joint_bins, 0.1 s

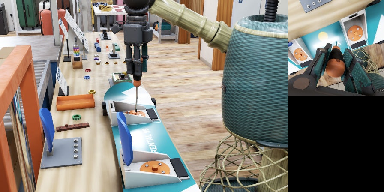R joints 116 7 94 96 116 94 -61, 568 227 286, 0 0 -100, -48 -88 1, 31. Torso joints 454. Base. Camera 570 1203 600, -2 -92 -39, -100 2 0

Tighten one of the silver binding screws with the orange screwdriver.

126 133 129 131 126 130 114 49 128 128 128 128
